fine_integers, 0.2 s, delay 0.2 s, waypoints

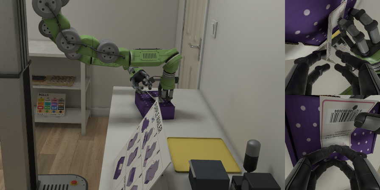R 619 -35 81, -2 34 -94, -10 93 34, 0, tips 19 0 143, 18 9 146, -18 6 145, -18 -3 144. L 522 -28 137, 29 -92 -26, 74 4 67, 12, tips 18 13 146, 18 -15 146, -18 -13 146, -18 12 146. Base. Camera 304 -1625 689, 12 93 -34, 99 -11 5
61944,-3539,8150,1656,-30835,-5444,0,1887,21,14298,1842,866,14576,-1842,560,14504,-1842,-306,14366,52241,-2781,13686,15783,9701,-3508,1243,1822,1341,14578,1842,-1502,14623,-1842,-1276,14577,-1842,1249,14609,0,0,0

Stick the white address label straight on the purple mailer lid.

61678,-3556,7608,1623,-30710,-5509,0,1872,2658,12359,1842,-3587,11028,-1842,-3858,10981,-1842,3877,11091,48763,-3192,15286,15767,9691,-3542,2356,1821,1636,14623,1842,-2242,14627,-1842,-1620,14620,-1842,1610,14607,-4,-23,-1
